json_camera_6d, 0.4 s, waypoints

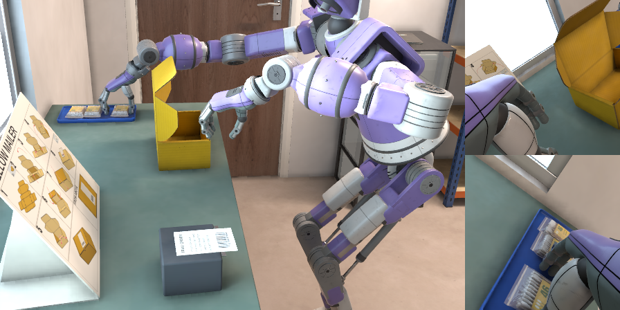R -383 -150 1758, -3 90 43, -100 1 -8, 66, tips 15 7 125, 21 87 125, 4 87 125, -13 87 121. L -23 -57 1233, -16 78 60, 96 26 -8, 35, tips 15 -22 124, 21 -71 125, 4 -72 125, -13 -72 122. Base. Camera 1480, 2 -90 -44
{"right": {"position": [-0.383, -0.150, 1.758], "rotation": [0.078, 0.432, -0.899, -0.997, 0.009, -0.082], "gripper": 0.066, "thumb": [0.015, 0.007, 0.125], "index": [0.021, 0.087, 0.125], "middle": [0.004, 0.087, 0.125], "ring": [-0.013, 0.087, 0.121]}, "left": {"position": [-0.023, -0.057, 1.233], "rotation": [0.219, -0.567, 0.794, 0.962, 0.259, -0.080], "gripper": 0.035, "thumb": [0.015, -0.022, 0.124], "index": [0.021, -0.071, 0.125], "middle": [0.004, -0.072, 0.125], "ring": [-0.013, -0.072, 0.122]}, "base": [0.000, 0.000, 0.000]}

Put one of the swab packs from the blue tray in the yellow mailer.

{"right": {"position": [-0.383, -0.149, 1.758], "rotation": [0.078, 0.437, -0.896, -0.997, 0.018, -0.078], "gripper": 0.046, "thumb": [0.015, 0.017, 0.125], "index": [0.021, 0.075, 0.125], "middle": [0.004, 0.075, 0.125], "ring": [-0.013, 0.075, 0.121]}, "left": {"position": [-0.024, -0.057, 1.233], "rotation": [0.219, -0.567, 0.794, 0.963, 0.259, -0.080], "gripper": 0.034, "thumb": [0.015, -0.023, 0.124], "index": [0.021, -0.071, 0.125], "middle": [0.004, -0.072, 0.125], "ring": [-0.013, -0.072, 0.121]}, "base": [0.000, 0.000, 0.000]}
